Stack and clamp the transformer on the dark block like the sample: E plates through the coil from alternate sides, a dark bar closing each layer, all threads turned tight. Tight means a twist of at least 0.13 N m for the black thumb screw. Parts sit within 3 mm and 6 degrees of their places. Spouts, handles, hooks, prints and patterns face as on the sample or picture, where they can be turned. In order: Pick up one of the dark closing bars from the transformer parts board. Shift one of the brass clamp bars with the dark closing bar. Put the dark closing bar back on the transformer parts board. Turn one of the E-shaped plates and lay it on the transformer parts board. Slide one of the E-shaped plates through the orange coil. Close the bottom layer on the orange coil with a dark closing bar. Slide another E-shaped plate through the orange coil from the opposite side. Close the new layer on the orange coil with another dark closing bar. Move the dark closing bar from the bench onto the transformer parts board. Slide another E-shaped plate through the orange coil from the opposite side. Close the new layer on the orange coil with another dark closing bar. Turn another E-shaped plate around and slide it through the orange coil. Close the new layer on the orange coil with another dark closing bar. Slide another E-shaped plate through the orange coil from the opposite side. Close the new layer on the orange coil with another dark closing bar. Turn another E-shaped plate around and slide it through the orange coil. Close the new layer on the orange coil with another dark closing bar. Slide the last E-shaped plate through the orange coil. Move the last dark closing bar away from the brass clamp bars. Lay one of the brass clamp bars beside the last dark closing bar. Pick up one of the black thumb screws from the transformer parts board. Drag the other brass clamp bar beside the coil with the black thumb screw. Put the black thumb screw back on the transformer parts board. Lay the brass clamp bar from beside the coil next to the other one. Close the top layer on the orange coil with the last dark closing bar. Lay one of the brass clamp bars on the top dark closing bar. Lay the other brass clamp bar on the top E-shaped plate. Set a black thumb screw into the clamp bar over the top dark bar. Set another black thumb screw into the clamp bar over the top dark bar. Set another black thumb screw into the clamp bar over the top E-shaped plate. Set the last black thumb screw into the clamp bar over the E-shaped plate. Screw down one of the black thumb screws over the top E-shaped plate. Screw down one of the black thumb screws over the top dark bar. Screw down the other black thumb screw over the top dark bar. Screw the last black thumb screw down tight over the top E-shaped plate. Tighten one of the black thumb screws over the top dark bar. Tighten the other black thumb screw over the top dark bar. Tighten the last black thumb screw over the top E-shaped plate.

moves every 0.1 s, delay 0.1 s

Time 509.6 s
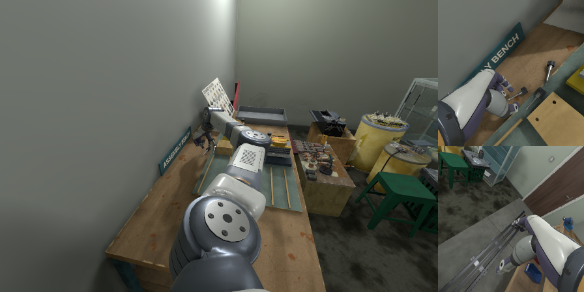C531 R642568246500600500599500512096t515488623i521606624m504606625r487607622l472604602e595546166 L483625456521598502586483452016t515475624i515431626m507457574r490460566l479461559e524571365 E583531

L500501500
hold
L500500500
L500500502
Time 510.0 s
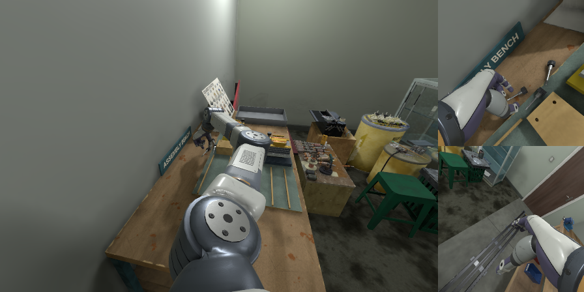C531 R642568246500600500599500512096t515488623i521606624m504606625r487607622l472604602e595546166 L483625456521598502586483452016t515475624i515431626m507457574r490460566l479461559e524571365 E583531

L503502512
L504505522
L503506519
L501507511
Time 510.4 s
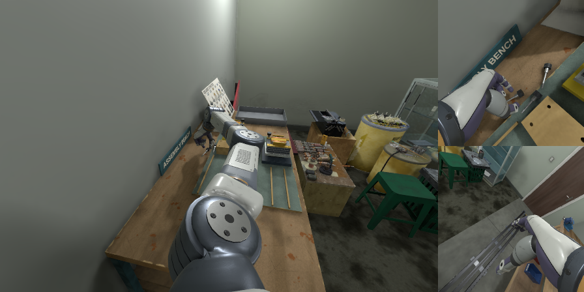C531 R642569246500600500599500512096t515488623i521606624m504606625r487607622l472604602e595546166 L484626460521598502586483452016t515475624i515431626m507457574r490460566l479461559e517571367 E583531

L501507504
L501506501
L501507500
L500507500
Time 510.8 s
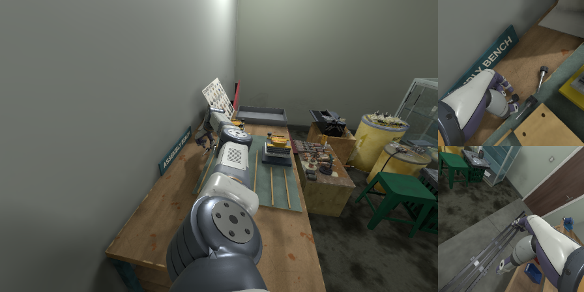C531 R642568246500600500599500512096t515488623i521606624m504606625r487607622l472604602e595546166 L484629463521598502586483452016t515475624i515431626m507457574r490460566l479461559e511571368 E583531

L500506500
hold
hold
L500500500
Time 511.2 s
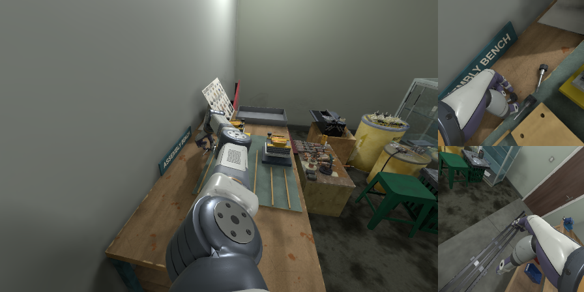C531 R642568246500600500599500512096t515488623i521606624m504606625r487607622l472604602e595546166 L484631463521598502586483452016t515475624i515431626m507457574r490460566l479461559e511572368 E583531

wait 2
Lt500495500i499505500
hold
Li500506500
Lt500495500i501506500
